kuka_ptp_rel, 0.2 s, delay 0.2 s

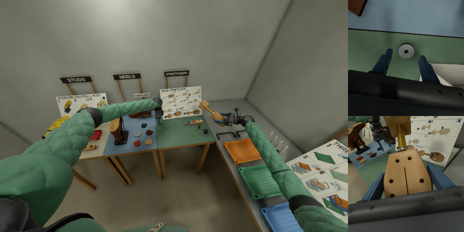R joints 27 33 -22 83 -76 56 -69, 888 -241 185, 39 88 -27, 91 -40 0, 88. L joints 67 33 -88 66 -104 72 133, 928 263 47, 0 0 -100, 99 14 0, 57. Torso joints 817. Base. Camera 150 11 823, 74 10 -67, 14 -99 0

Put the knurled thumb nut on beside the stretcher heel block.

R: PTP_REL {A1 -0.03, A2 0.02, A3 0.01, A4 0.06, A5 0.00, A6 -0.01, A7 0.01}
R: GRIP(77.7)
L: PTP_REL {A1 -0.48, A2 -0.47, A3 -0.06, A4 -0.97, A5 -0.11, A6 -0.60, A7 -0.40}
